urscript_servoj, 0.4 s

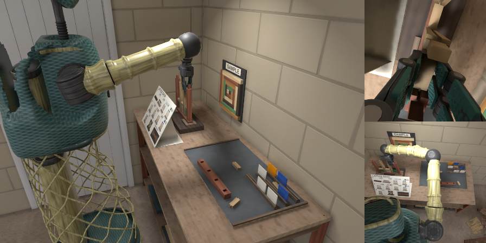R joints 105 2 69 82 -71 -73 -14, 736 226 1094, 0 0 -100, 100 -3 0, 21. Torso joints 785. Base. Camera 125 -1334 1670, 31 84 -44, 94 -35 -2
servoj([1.8342, 0.0409, 1.2046, 1.4305, -1.2433, -1.2714, -0.2522])
rq_move(207)
set_torso([0.785])
set_base([0.000, 0.000, 0.0000])

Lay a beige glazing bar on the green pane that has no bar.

servoj([1.7874, 0.0317, 1.1693, 1.4287, -1.2839, -1.2218, -0.2408])
rq_move(254)
set_base([0.000, 0.000, -0.0003])
